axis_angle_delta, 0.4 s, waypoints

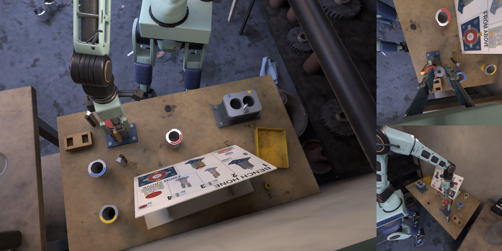R 486 -115 1031, 2 0 -100, 91 41 1, 31. Base. Camera 755 72 1765, -35 4 -94, -7 100 7

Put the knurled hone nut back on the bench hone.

position: -2.4 -3.4 -0.4; rotation: 0.77 0.63 -0.09 0.4; gripper: 2.6
base: 0.0 0.0 0.0
